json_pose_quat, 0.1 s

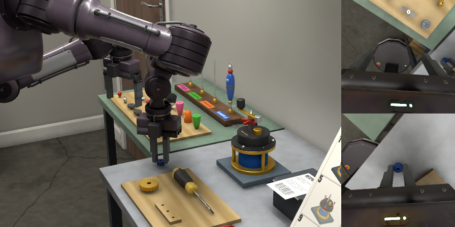R 374 -243 24, -1 0 -100, 40 -91 0, 21. L 442 -39 132, 0 0 -100, 0 -100 0, 110. Base. Camera -629 -1207 693, 69 63 -36, 67 -75 -4
{"right": {"position": [0.374, -0.243, 0.024], "rotation": [0.000, 0.978, 0.207, -0.004], "gripper": 0.021}, "left": {"position": [0.442, -0.039, 0.132], "rotation": [0.001, -1.000, 0.000, 0.001], "gripper": 0.110}, "base": [0.000, 0.000, 0.000]}

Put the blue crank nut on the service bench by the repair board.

{"right": {"position": [0.373, -0.244, 0.020], "rotation": [0.000, 0.978, 0.206, -0.004], "gripper": 0.033}, "left": {"position": [0.442, -0.040, 0.132], "rotation": [0.000, -1.000, 0.000, 0.001]}}
